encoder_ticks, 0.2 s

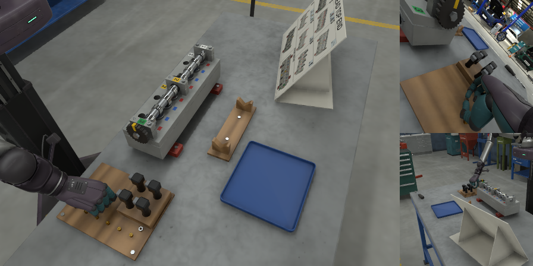R joints 70 88 40 93 -67 3 -25, 488 -180 877, 0 0 -100, 91 42 0, 0, tips 17 35 106, 19 57 107, 7 44 65, -10 41 58, -22 41 52. Torso joints 923. Base. Camera 909 -358 1568, -33 56 -76, 89 45 -5
2842,3048,2506,3108,1284,2086,1765,0,17,35,106,19,57,107,7,44,65,-10,41,58,-22,41,52,923,0,0,2048

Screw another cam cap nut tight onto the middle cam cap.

2860,2955,2538,3181,1314,2112,1786,0,18,37,105,19,53,106,7,44,65,-11,41,58,-21,41,52,924,0,0,2048
